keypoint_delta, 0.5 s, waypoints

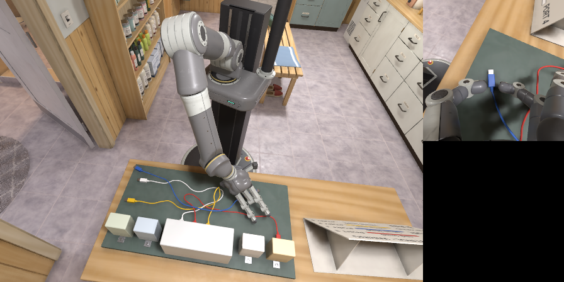R 205 844 420, 62 78 0, 16 -13 -98, 22, tips 0 -25 157, 30 123 159, 0 20 158, -30 121 160. Base. Camera 886, 3 78 63, 100 -4 0

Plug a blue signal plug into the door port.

R502518497495502508496504499t500501501i500503497m500502502r500503498 B500500500
